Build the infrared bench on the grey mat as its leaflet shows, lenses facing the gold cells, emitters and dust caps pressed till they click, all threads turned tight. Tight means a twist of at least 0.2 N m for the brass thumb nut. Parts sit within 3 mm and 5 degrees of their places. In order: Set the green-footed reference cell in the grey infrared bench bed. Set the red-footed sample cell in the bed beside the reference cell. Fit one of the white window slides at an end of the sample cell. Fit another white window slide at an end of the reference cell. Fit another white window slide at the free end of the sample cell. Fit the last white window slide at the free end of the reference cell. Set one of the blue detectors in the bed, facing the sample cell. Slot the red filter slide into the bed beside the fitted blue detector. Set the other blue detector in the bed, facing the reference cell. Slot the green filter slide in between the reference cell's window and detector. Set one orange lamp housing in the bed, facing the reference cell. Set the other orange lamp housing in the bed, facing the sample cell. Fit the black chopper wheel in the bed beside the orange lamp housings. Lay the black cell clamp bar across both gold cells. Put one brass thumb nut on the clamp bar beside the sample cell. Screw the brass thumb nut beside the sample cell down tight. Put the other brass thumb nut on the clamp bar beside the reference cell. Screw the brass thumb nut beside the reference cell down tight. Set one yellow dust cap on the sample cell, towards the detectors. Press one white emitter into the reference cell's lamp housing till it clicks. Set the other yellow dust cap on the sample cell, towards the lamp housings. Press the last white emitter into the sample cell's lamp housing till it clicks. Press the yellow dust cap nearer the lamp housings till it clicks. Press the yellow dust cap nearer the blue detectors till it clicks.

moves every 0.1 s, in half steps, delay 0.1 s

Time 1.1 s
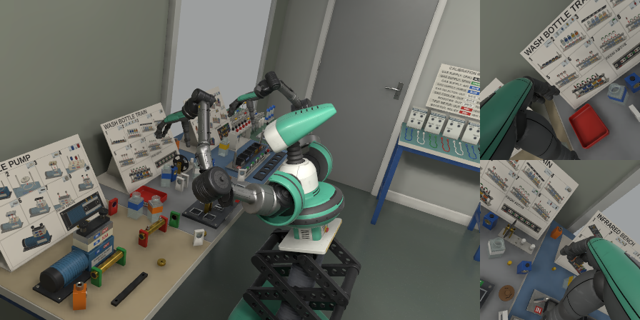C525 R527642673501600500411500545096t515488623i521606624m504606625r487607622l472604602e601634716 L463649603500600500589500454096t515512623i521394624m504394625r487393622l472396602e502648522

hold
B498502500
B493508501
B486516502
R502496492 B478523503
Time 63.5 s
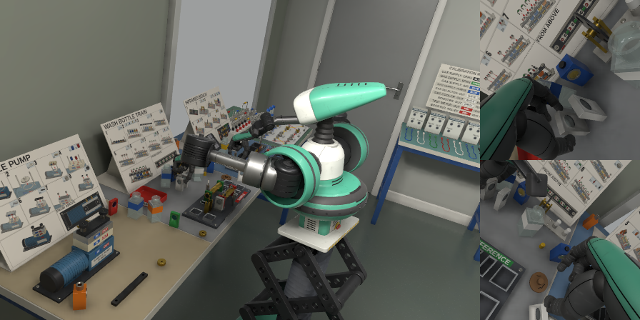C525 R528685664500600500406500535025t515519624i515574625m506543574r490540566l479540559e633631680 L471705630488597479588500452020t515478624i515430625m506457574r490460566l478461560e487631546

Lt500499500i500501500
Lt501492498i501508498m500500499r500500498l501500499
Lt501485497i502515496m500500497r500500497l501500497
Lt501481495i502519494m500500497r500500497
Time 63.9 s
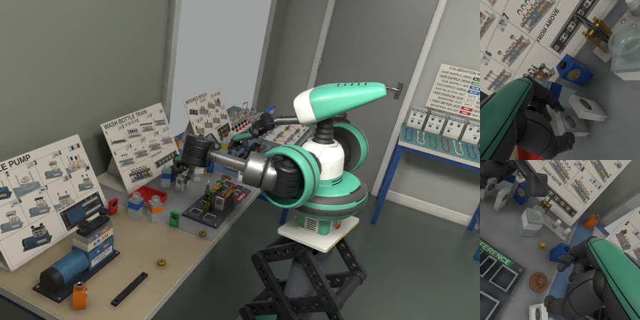C525 R528685664500600500406500535025t515519624i515574625m506543574r490540566l479540559e633631680 L471705629488597479588500452017t515476624i516432625m506457573r490460565l479461559e487632546

Lm500500497r500500497l501500497
Lt501481495i502520494m500500497r500500497
Lm500500497r500500497l501500498
Lm500500497r500500497l500500498
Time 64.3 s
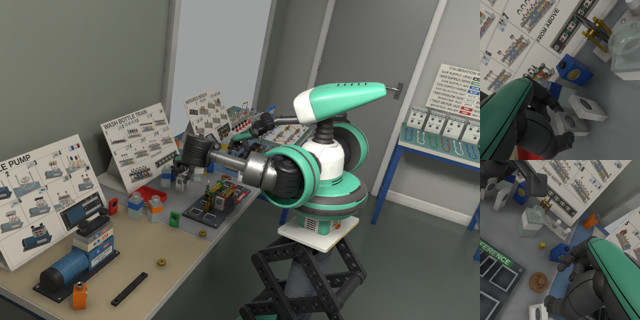C525 R528685664500600500406500535025t515519624i515574625m506543574r490540566l479540559e633631680 L471705629488597479588500452016t515476624i515433625m506456569r490460561l479461556e487632546

hold
Lm500500497r500499497l500500498
L501486498
L501462498m500500497l500499498
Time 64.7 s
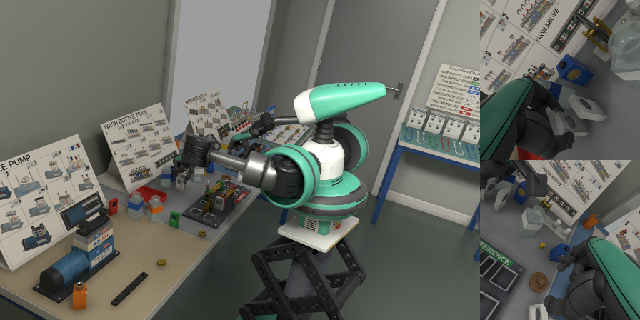C525 R528685664500600500406500535025t515519624i515574625m506543574r490540566l479540559e633631680 L471703629488597479588500452016t515476624i515433625m507456565r490459558l479461553e487631546

L500432494
L499408489m500499498r499499499l500499499e496456478
L498394479e495450467
L498392466e495450455
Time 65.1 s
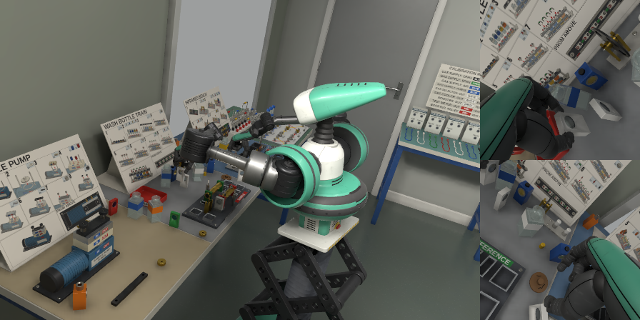C525 R528685664500600500406500535025t515519624i515574625m506543574r490540566l479540559e633631680 L471684626488597479588501452017t515476624i515433625m507456563r490458557l478460552e486623541

R488496492t500499500i500502500 L496396451t501480495m500499500r500499499l500499499e495456446
R468492482 L492404437e496462432
R440492469 L490416424e496470417
R417494456t500499500 L487432411e501476408
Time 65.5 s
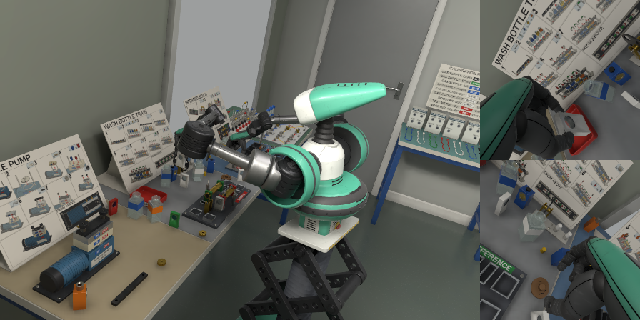C525 R521684661500600500406500535027t515518624i515576625m506543574r490540566l479540559e625630681 L470666614487597479588501452017t515476624i515433625m506455563r490458556l478459551e485615527

R401498447 L488448402
R398500444 L487464398
R398504444 L488480407
R398506444 L490494428
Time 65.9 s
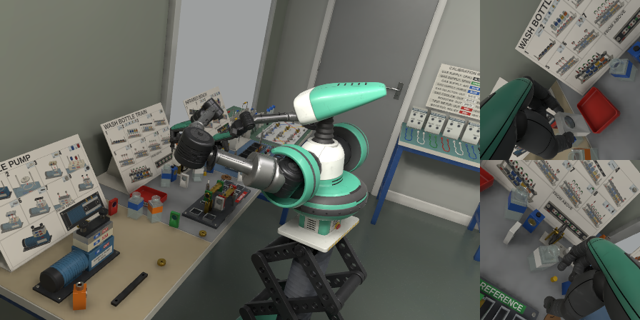C525 R497684648501600500406501535028t515517624i515576625m506543574r490540566l479540559e601630677 L466658592488597479588501452017t515476624i515433625m506455563r490458556l478459551e486615506

R400512445e395506452 L494504457
R401518447e404506446 L497504482
R413524455e418512446
R433532465e439518452
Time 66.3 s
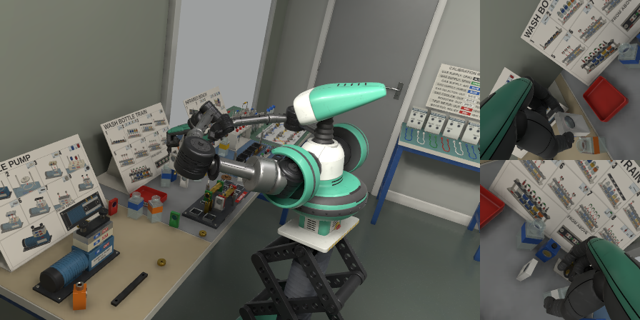C525 R480688638501600500406501535028t515517624i515576625m506543574r490540566l479540559e580632666 L466658588488597479588500452017t515476624i515433625m506455563r490458556l478459551e487617501

R458538479 L502498501
R483544493
R498538501
R501520502
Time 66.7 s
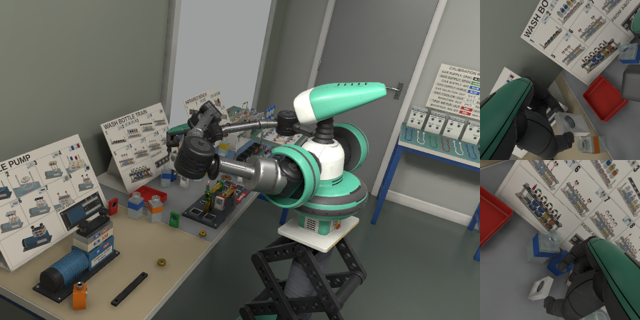C525 R474696636501600500406500535028t515517624i515576625m506543574r490540566l479540559e575636661 L466658588488597479588500452017t515476624i515433625m506455563r490458556l478459551e487616501

hold
hold
hold
R502514501499498502500
R502530501
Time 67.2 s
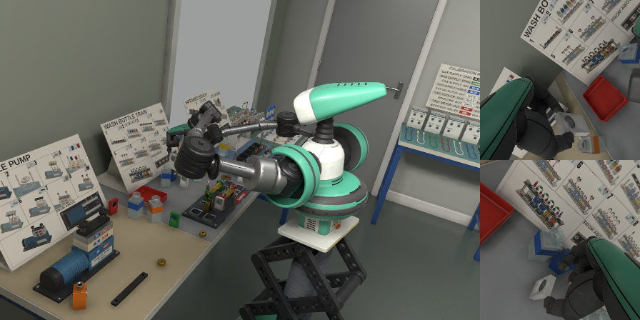C525 R474697636500600500406500535028t515517624i515576625m506543574r490540566l479540559e576637661 L466658588488597479588500452017t515476624i515433625m506455563r490458556l478459551e487616501

R502536501500498500500
R500530500
R500518500
hold
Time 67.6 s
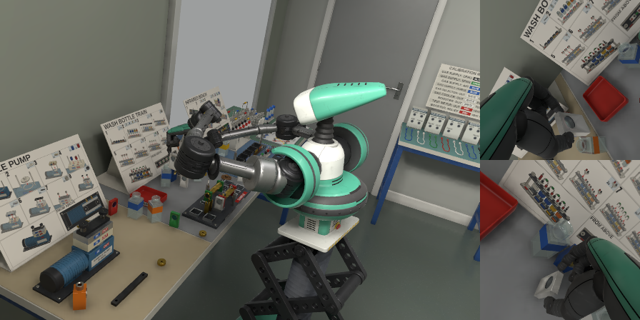C525 R474704636500600500406500534028t515517624i515576625m506543574r490540566l479540559e575641661 L466658589488597479588500452017t515476624i515433625m506455563r490458556l478459551e487616501

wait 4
R502500501
hold
hold
R500498500
hold
Rt500506500i500494500 L497486503
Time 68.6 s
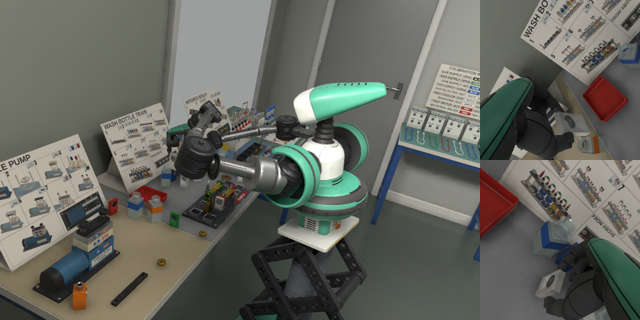C525 R474704636500600500406500534028t515517624i515576625m506543574r490540566l479540559e576641661 L466658589488597479588500452017t515476624i515433625m506455563r490458556l478459551e487616501

Rt500510500i500490500 L489462509
Rt500505499i500495499m500500499 L467450526500494500500
Rt499500500i500498500m499500500 L441452549501490498500e494472561
Rt500505499i501493499e499494502 L431470556500488500500e494476567
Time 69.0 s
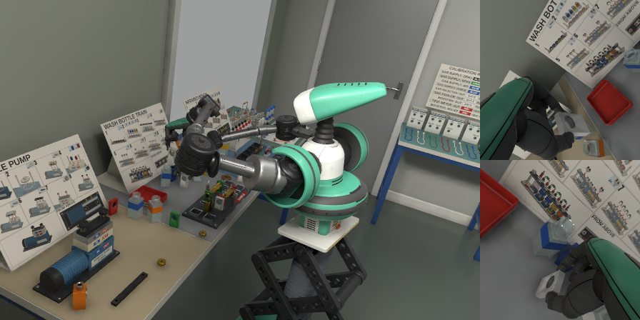C525 R474704636500600500406500534019t515523624i515570625m506543574r490540566l479540559e576641661 L461651592489597478589500454017t515476624i515433625m506455563r490458556l478459551e486613508

Rt501513497i502486497m500500497r500500497l500500498 L442492547502490501500e495488557
Rt502520495i503480494 L462504528501494502500
Rm501500497r500500497l501500497 L484504510
R502484499t502519495m500500497r500500497 Lt500480494i503519494r500499500
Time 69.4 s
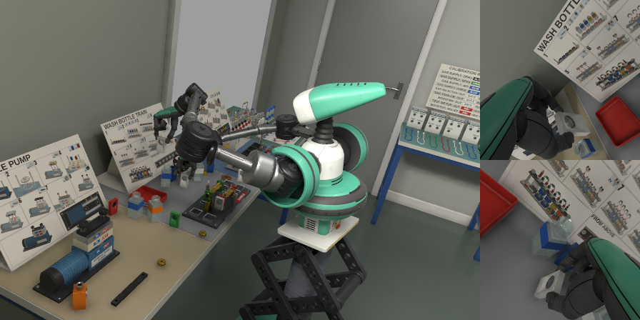C525 R474704636500600500406500534016t515524624i516568625m506543571r490540563l479540557e575640661 L450649601490597477592500460017t515476624i515433625m506455563r490458556l478459551e486611516

R502458501m500500497r500500497l501501498
R503428497m500500497r500500497l500500498
R505402489
R517394472498502499500m500500497r500501497l500500498e507448506
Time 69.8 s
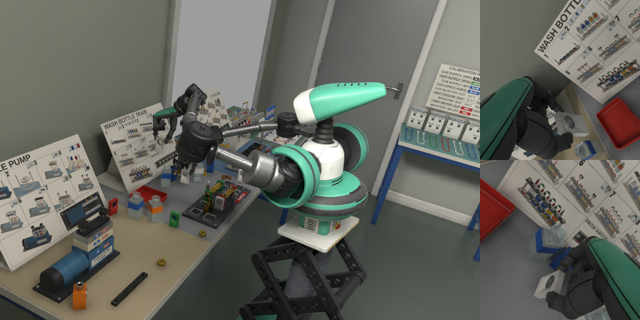C525 R475693636500600500406500534016t515525624i516568625m506543568r490540560l479540554e576634662 L450650601490597478591500460017t513476624i515433625m506455563r490457556l478459551e486611516

R535404448e508450507
R550426425500504500500m500500497l500501498e504458501
R560450412501504498500m500501498r499501498e502468499
R565470403499504498500e496476493 L500498500
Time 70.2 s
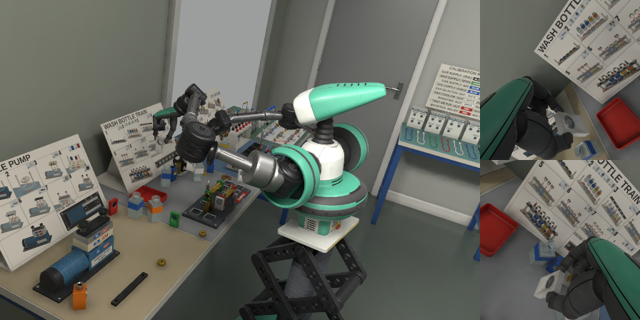C525 R484674621499600500407499536016t515525624i516568625m506544564r490541557l479541552e578625663 L450649601490597478591500460017t513476624i515433625m506455563r490457556l478459551e486611516

R568492399499506498500e486488485
R564514405m500501499r500502499l500501499e480496482
R556538417498504499500e479508481 Lt503481495
R539560439e480520483
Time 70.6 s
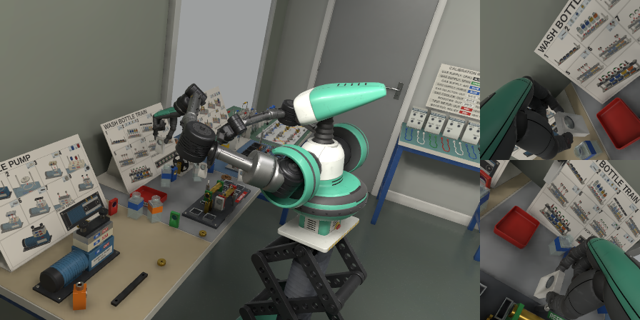C525 R498677602500600500408500539017t515525624i516568625m506545563r490543556l478542551e575624660 L450650601490597478591500460017t514476624i515433625m506455563r490457556l478459551e486611516

R520580468e485532489
R507582490501500498500
R502570499
R502546499
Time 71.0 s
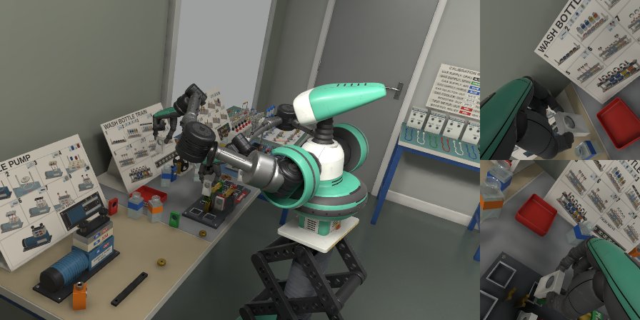C525 R500693598501600500408501540017t515525624i516568625m506545563r490543556l478542551e572631658 L450650601490597478591500459017t514476624i515433625m506455563r490457556l478459551e486612516

R502520499
hold
hold
hold
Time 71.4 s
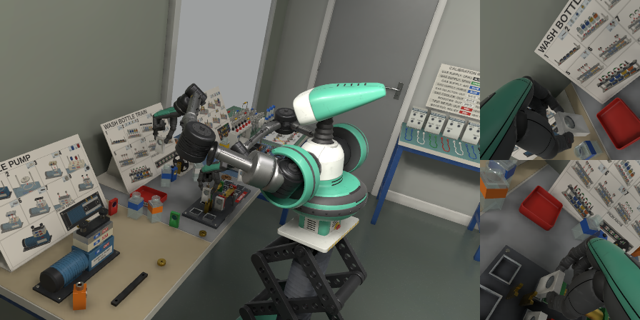C525 R500695598501600499408501540017t515525624i516568625m506545563r490543556l478542551e572632658 L450650601490597478591501460017t514476624i515433625m506455563r490457556l478459551e486612516

hold
R499500502
R499502504502502499500
R500504506502506499500
R500506506504506499500t503519495
R500508506502504499500
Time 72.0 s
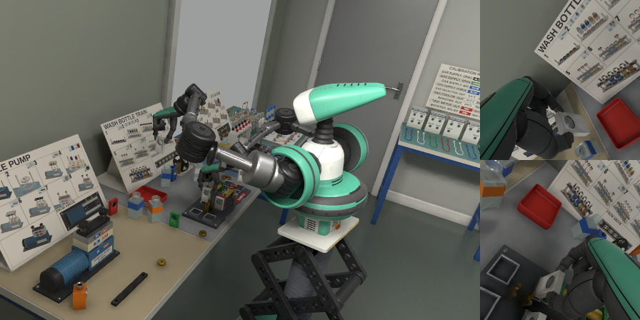C525 R500696599501600501410501543017t515525624i516568625m506545563r490543556l478542551e571633657 L450650601490597478591500460017t514476624i515433625m506455563r490457556l478459551e486612516

R501510502
R502510501
R500510500
R500510500
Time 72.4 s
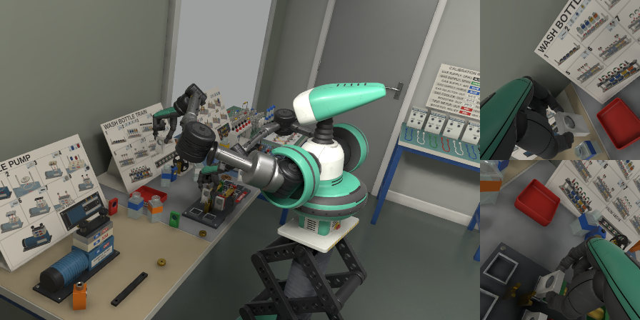C525 R500698599502600502410501543017t516525624i516568625m506545563r490543556l478542551e571634657 L450650601490597478591500460017t514476624i515433625m506455563r490457556l478459551e486612516

R500510500
R500510500
R500510500
R501510498
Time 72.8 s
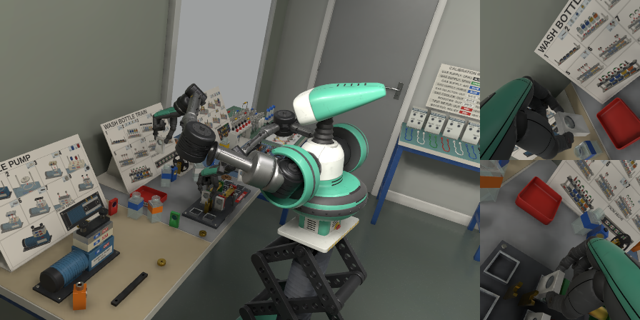C525 R500701600502600502410501543017t516525624i516568625m506545563r490543556l478542551e571635657 L450650601490597478591501460017t514476624i515433625m506455563r490457556l478459551e486612516

R501510498
hold
R500498500
hold
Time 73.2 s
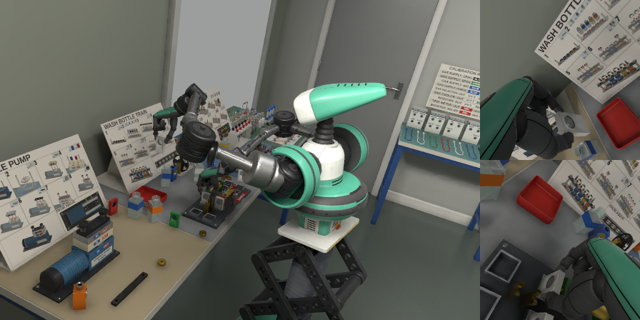C525 R500701599501600502410501543017t516525624i516568625m506545563r490543556l478542551e571635657 L451649601490597478591501460017t514476624i515433625m506455563r490457556l478459551e486612516

R500500500
hold
hold
hold
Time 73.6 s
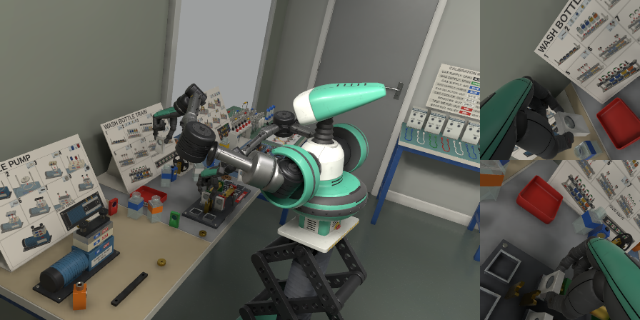C525 R500701599502600502410501543017t516524624i516568625m506545563r490543556l478542551e571636657 L450650601490597478591501460017t514476624i515433625m506455563r490457556l478459551e486612516

Rt502514497i501487497
Rt500504499i500496499
Rt500499500i500501500
Rt500499500i500501500
Rt500498500i500502500
Rt500498500i500502500
Rt500497500i500503500
Rm500500501r500499501l500500501
Ri500502500m500499505r500498504l500498504
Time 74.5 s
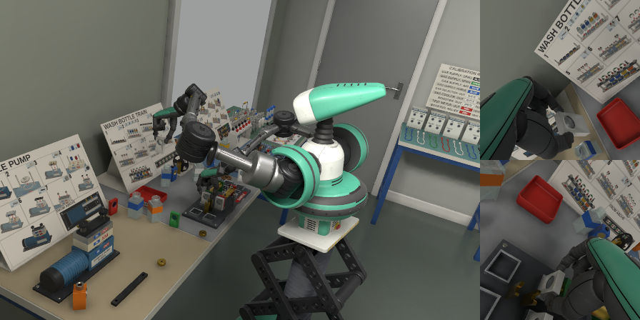C525 R500701599502600502410501543024t515520624i516572625m506545563r490543556l478542551e571636657 L450650601490597478591501460017t514476624i515433625m506455563r490457556l478459551e486612516

Rm500498507l500499503
Ri500501500m500498508r500499506l501498505
Rm500500506r500499505l500500503
R500494500r500499504l500500503
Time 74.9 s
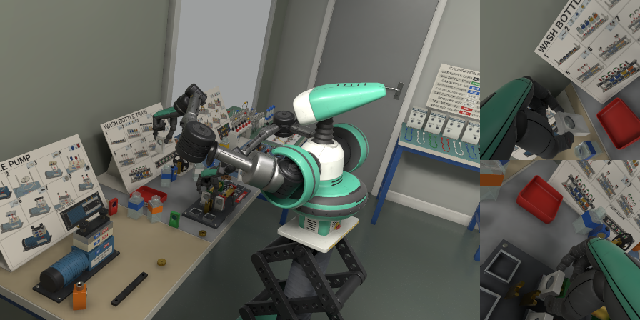C525 R500701599502600502410501543024t515519624i516574625m506543571r490541562l478540556e571636657 L450650601490597478591501460017t514476624i515433625m506455563r490457556l478459551e486612516

R500472500m500501502r500500502
R502450507m500500501r500500502l501500501
R505442531500496500500i500501500l501500501
R509446559500492500500
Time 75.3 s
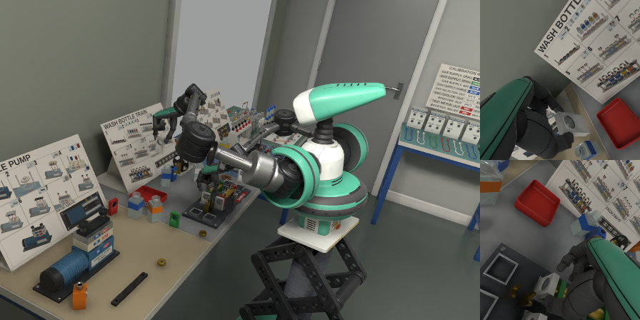C525 R500694600502600502410501543025t515519624i516574625m506544574r490540565l478540558e573632659 L450650601490597478591500460017t514476624i515433625m506455563r490457556l478459551e486612516

R515458590500490500500l500499501e568474558
R519468610500488500500e585478563 L507498504
R520478621500486500500e597488560 L528494511
R521484623500486500500e596496550 L554492521
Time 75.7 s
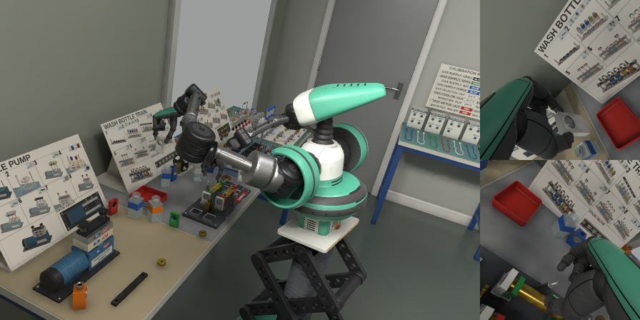C525 R503686620501600502407501536025t515519624i516575625m506544574r490540566l478539559e590628672 L451650601490597478591500460017t514476624i515433625m506455563r490457556l478459551e486611517

R521488623498486499500e596500542 L583494529
R521492623498486499500e592504534 L604502538
R521492625499486502500e581502522 L611504542
R521498625500486500500 L610510544
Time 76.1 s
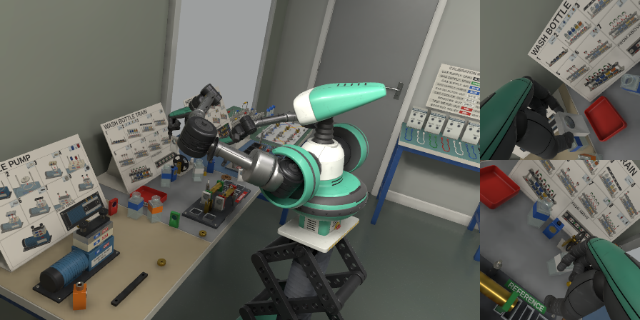C525 R508684649501600501403501524025t515519624i516575625m506544574r490540566l478539559e609628679 L473649609489597478591501460017t515476624i515433625m506455563r490457556l478459551e487608524

R520498621500486500500 L611512542501500498500
R518504612500486500500 L611520540
R515506590499490502500 L611522542e522482571
R510506564500494500500 L608528543e536466576
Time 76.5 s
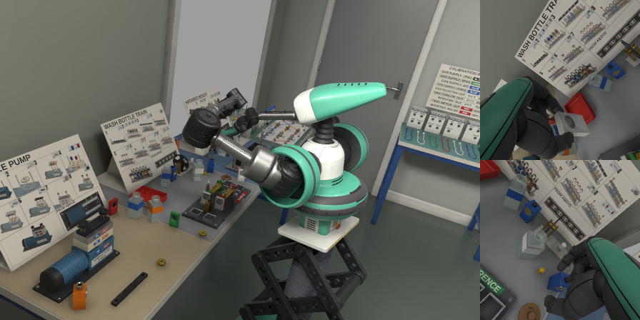C525 R511684671500600500401500516025t515519624i516575625m506544574r490540566l478539559e620630681 L493652616490597478591501460017t515476624i515433625m506455563r490457556l478459551e490605539

R507504531502496501500 L607534541e542466575
R503500509 L604542538e546474577
L598554536e543494578
L590564533501500498500e541514579
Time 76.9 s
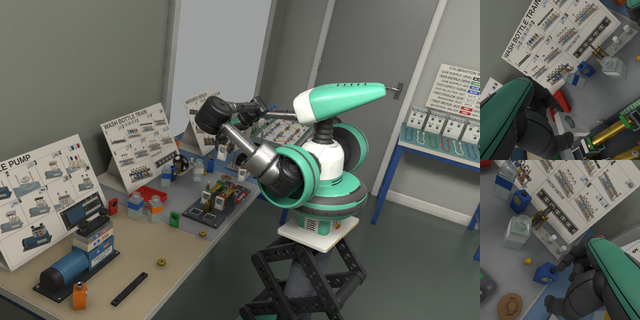C525 R512685677500600500401500513025t515519624i516575625m506544574r490540566l478539559e621631681 L518662626490597478591501460017t515476624i515433625m506455563r490457556l478459551e499600555

L575582529e529534569
L556596521e524542559
L534606512e515548546
L513604506
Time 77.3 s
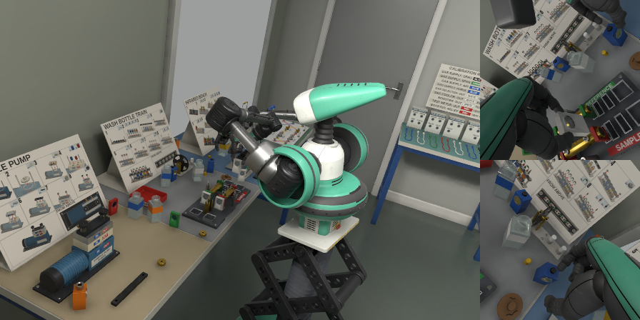C525 R512685677500600501401500514025t515519624i516575625m506544574r490540566l478539559e621631681 L530679630490597478591500460017t515476624i515433625m506455563r490457556l478459551e505609569

L502586501e496556520
L501560498e495544511
L501530498e500518506
L500508500e501504502
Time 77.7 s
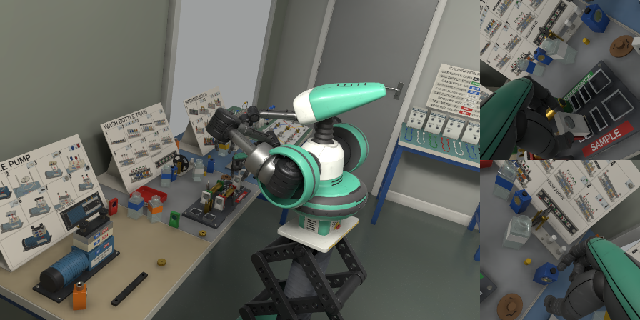C525 R512685677500600501401500514025t515519624i516575625m506544574r490540566l478539559e621631681 L531696630491597478591500459017t515476624i515433625m506455563r490457556l478459551e505617572

R500498500
hold
L499500498
L495500494
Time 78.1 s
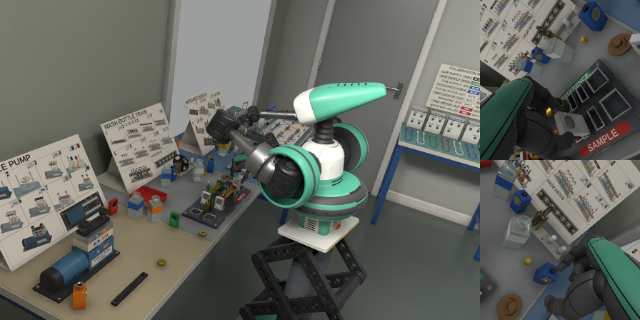C525 R512685677500600501401500514025t515519624i516575625m506544574r490540566l478539559e621631681 L531696631491597478591500459017t515476624i515433625m506455563r490457556l478459551e505617572

L493502494498498499500
L493502494
L493504494501498498500
L493506494501498498500
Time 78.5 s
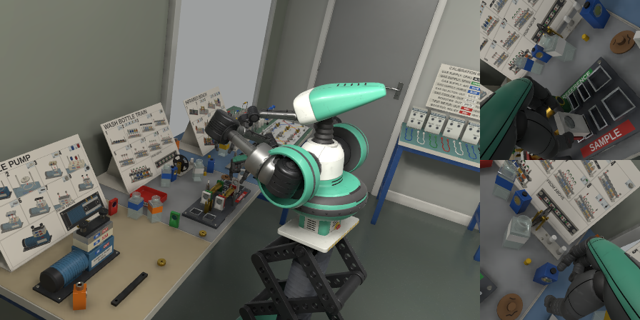C525 R512685677500600501401500514025t515519624i516575625m506544574r490540566l478539559e621631681 L530696629491597478592499460017t515476624i515433625m506455563r490457556l478459551e504617571

L497508495
L499510498
L500510500
L500510500
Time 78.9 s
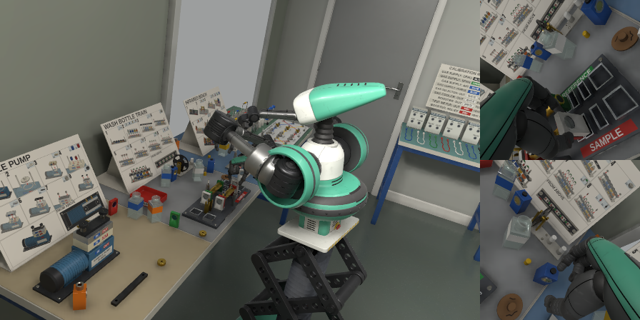C525 R512685677500600501401500514025t515519624i516575625m506544574r490540566l478539559e621631681 L529699629492597478592498461017t515476624i515433625m506455563r490457556l478459551e503619570

L500510500
L500510500
L500510500
L500510500
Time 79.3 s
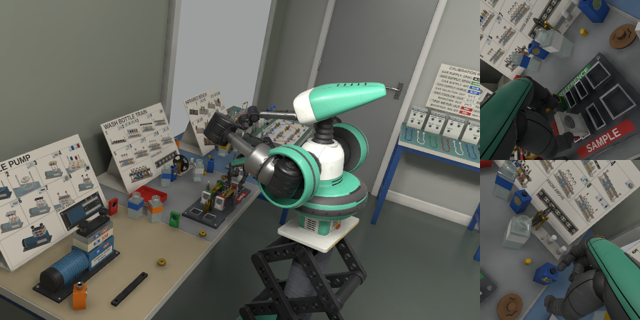C525 R512685677500600501401500514025t515519624i516575625m506544574r490540566l478539559e621631681 L529701629492597478592498461017t515476624i515433625m506455563r490457556l478459551e503620571

L500510500
L501508498
L500500500
hold
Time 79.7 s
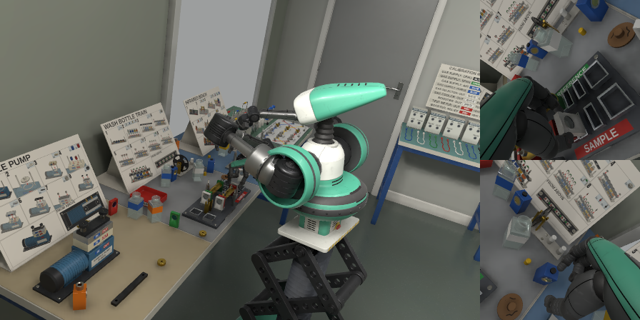C525 R512685677500600501401500514025t515519624i516575625m506544574r490540566l478539559e621631681 L529702629492597478592499461017t514476624i515433625m506455563r490457556l478459551e503620571

L500500500
hold
hold
hold
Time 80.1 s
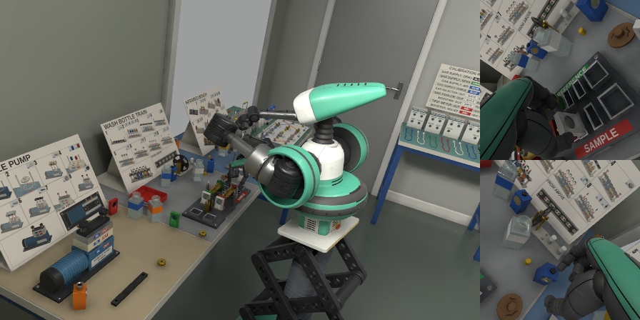C525 R512685677500600501401500514025t515519624i516575625m506544574r490540566l478539559e621631681 L529702629492597478592499461018t514477624i515432625m506455563r490457556l478459551e503620571

Lt502482495i503517495
Lt500492498i501508498
Lt500501500i500499500
Lt500501500
Lt500501500i500499500
Lt500502500i500498500
Lt500504500i500496500
hold
Lt500502500i500497500m500501505r500500503l501502502
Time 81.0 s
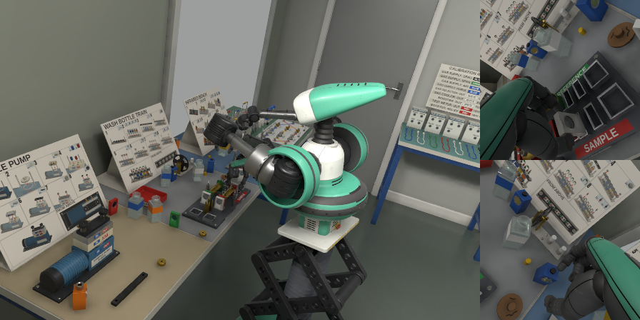C525 R512685677500600501401500514025t515519624i516575625m506544574r490540566l478539559e621631681 L529702629492597478592498461024t514481624i515428625m506455563r490457556l478459551e503621571

Lt501500500m500501506r500502506l501502505
Lm500500506r500501503l500501504
Lm500500506r500502505l500500503
Lm500501505r500501504
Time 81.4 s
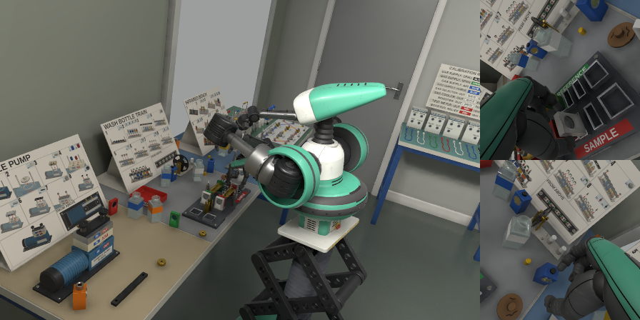C525 R512685677500600501401500514025t515519624i516575625m506544574r490540566l478539559e621631681 L529702629492597478592498461025t515481624i515426625m507456569r490458561l478461555e503621571

L501482498i500499500m500500502r500502503l500500502
L499458498t500501500i500498500m500500502r500500502
L493444481500494500500r500500502l500500502
L484444457502488501500
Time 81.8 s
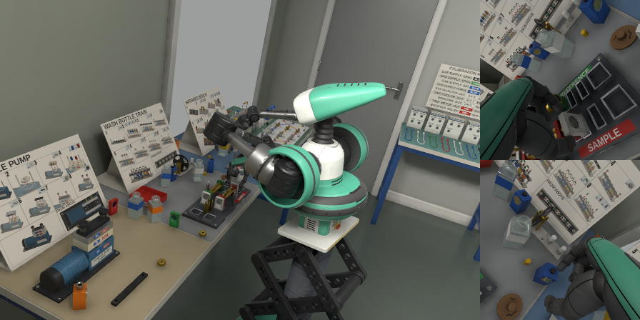C525 R512685677500600501401500514025t515519624i516575625m506544574r490540566l478539559e621631681 L529696628492597478592498461026t515482624i515424625m507456574r490460565l478461557e502617569

L469454428502480499500l501500502e464470441
Rt500498500i500501500 L457464406504472499500e458464425
R514496494500494500500 L446472394504468499500e460466411
R537492488500488500500 L441478392504466499500e463468401
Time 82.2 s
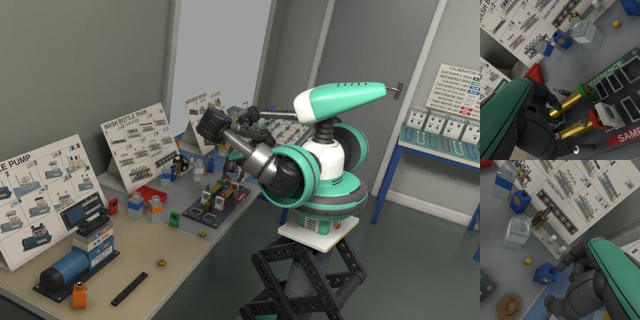C525 R513685676500600501401500512027t515518624i516576625m506544574r490540566l478539559e622631681 L520687610497598480598499480027t515482624i515424625m507456574r490460566l479461559e494610553

R563494484500478500500 L435480397504464499500e475460396
R587508476500470500500 L430486400504462499500e479474391
R593528476498468499500 L423488404504462501500e480492385
R584544477498470499500 L413490409504460501500e485504383
